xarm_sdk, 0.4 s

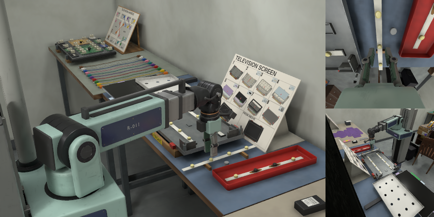R 576 161 859, 0 0 -100, 3 -100 0, 28. Base. Camera -118 -1017 1632, 37 84 -40, 90 -43 -6
arm.set_servo_cartesian([576.1, 160.8, 859.2, 179.9, -0.2, 1.9])
arm.set_gripper_position(247)
base.move(0.0, 0.0, 0.0)

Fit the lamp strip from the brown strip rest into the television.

arm.set_servo_cartesian([576.7, 161.1, 828.2, 179.9, -0.2, 1.9])
